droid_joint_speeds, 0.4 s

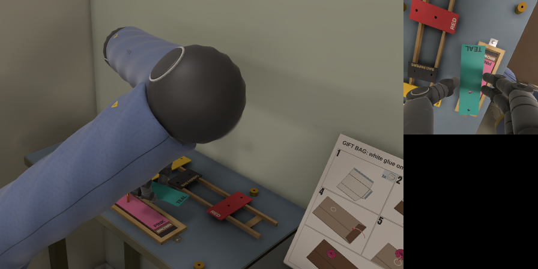R joints 142 32 -110 128 -70 38 -26, 537 -97 77, 1 -1 -100, -86 -51 0, 46, tips 0 -35 176, 15 35 178, -15 34 178. Torso joints 386. Base. Camera 90 -1007 775, 46 74 -48, 86 -51 4

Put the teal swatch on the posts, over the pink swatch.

[-0.08, -0.08, 0.16, 0.15, 0.07, -0.03, 0.88, 0.71, 0.000, 0.000, 0.000, 0.000, 0.000, 0.000, 0.000, 0.000, 0.000, 0.000, 0.000, 0.000, 0.000]
